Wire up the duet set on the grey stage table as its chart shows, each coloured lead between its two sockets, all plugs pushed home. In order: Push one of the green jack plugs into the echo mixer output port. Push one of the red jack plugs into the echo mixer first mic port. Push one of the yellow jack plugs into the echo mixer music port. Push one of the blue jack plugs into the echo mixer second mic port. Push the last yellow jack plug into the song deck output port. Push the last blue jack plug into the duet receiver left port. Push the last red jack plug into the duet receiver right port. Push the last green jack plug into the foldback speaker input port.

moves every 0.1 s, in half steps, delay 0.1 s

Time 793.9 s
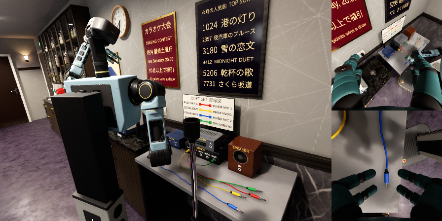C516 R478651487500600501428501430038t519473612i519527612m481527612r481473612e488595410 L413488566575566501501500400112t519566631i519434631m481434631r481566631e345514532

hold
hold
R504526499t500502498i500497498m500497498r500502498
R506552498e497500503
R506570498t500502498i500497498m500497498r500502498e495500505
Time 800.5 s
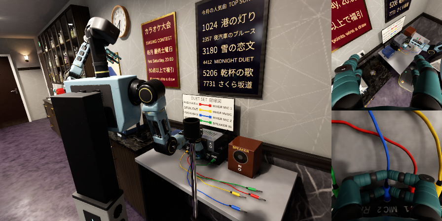C516 R541658493501600500432500573000t519495608i519506608m481510607r481488607e494595433 L413488566575566501501500400112t519566631i519434631m481434631r481566631e345514532

hold
Rt500511490i500483483m500483485r500518485
Rt500501496i500493493m500492494r500509493
Rt500490500i500507499m500504500r500497500
Rt500486501i500513501m500509502r500492501
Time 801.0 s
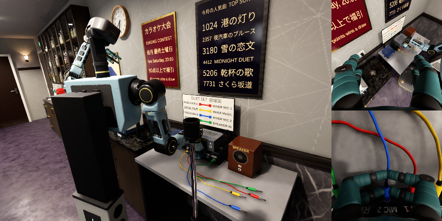C516 R541658493501600500432500573000t519495608i519506608m481511607r481488607e494595433 L413488566575566501501500400112t519566631i519434631m481434631r481566631e345514532

Rt500485502i500515502m500510502r500492502
Rt500492502i500510502m500508502r500493502
Rt500498501i500504501m500503501r500497501
Rt500501500
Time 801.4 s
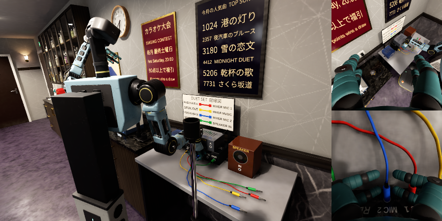C516 R541658493500600500432500573023t519480609i519519609m481520609r481481609e494595433 L413488566575566501501500400112t519566631i519434631m481434631r481566631e345514531

R499494498t500495501i500506501m500505501r500495501
R496476493t500492503i500507503m500507503r500493503
R494456483503504497500t500493502
R494446452510516483500i500504502e449508447
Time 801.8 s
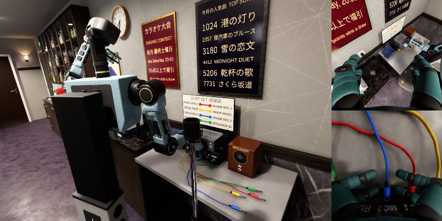C516 R541657493501600500432500573034t519474611i519525611m481525611r481475611e494595433 L413488566575566501501500400112t519566631i519434631m481434631r481566631e345514531

R496448414519532468500
R505456377525550454500r500499500
R516462349528566447500
R536468338530578457500
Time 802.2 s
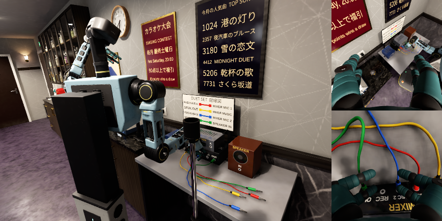C516 R541649481517598508446502584038t519473611i519527612m481527612r481473612e484596422 L413488566575566501501500400112t519566631i519434631m481434631r481566631e345514531

R557474338534586472500e421468405
R573482351542588493500e460476434
R584490364545586507500
R588498370542584518500
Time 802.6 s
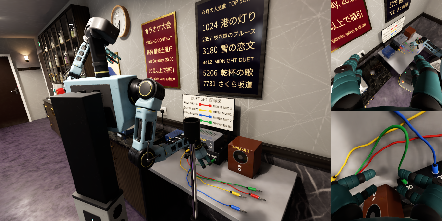C516 R549645458534593515487490599038t519473611i519527612m481527612r481472612e470592405 L413488566575566501501500400112t519566631i519434631m481434631r481566631e345514532

R587504368529580525500
R577512368511574534500
R564520374495568543500
R552522389484558548500
